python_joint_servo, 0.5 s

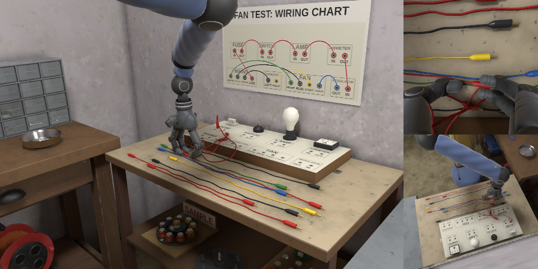R joints 74 23 -102 74 -70 -11 64, 829 -120 8, 0 -3 -100, 22 98 -3, 30, tips 0 -27 159, 15 26 160, -15 26 160. Torso joints 914. Base. Camera -93 -909 496, 75 58 -32, 60 -80 -4
arm.servo_j([1.296, 0.397, -1.780, 1.298, -1.227, -0.184, 1.122])
arm.gripper.move(0.030)
arm.move_thumb(0.000, -0.027, 0.159)
arm.move_index(0.015, 0.026, 0.160)
arm.move_middle(-0.015, 0.026, 0.160)
torso.move(0.914)
base.move(0.000, 0.000, 0.000)

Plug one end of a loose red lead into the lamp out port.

arm.servo_j([1.332, 0.419, -1.748, 1.318, -1.256, -0.147, 1.101])
arm.move_index(0.015, 0.025, 0.160)
